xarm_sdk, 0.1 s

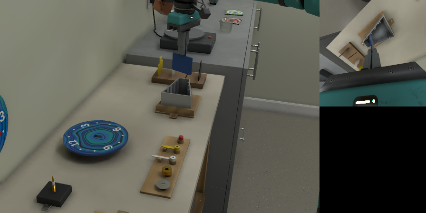R 620 23 180, 0 -1 -100, -17 99 -1, 2. Camera -171 854 568, 65 -61 -46, -67 -74 3
arm.set_servo_cartesian([620.2, 23.2, 179.9, -179.6, -0.1, -170.4])
arm.set_gripper_position(13)

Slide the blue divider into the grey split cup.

arm.set_servo_cartesian([592.2, 60.2, 173.1, -180.1, -0.1, -152.0])
arm.set_gripper_position(0)
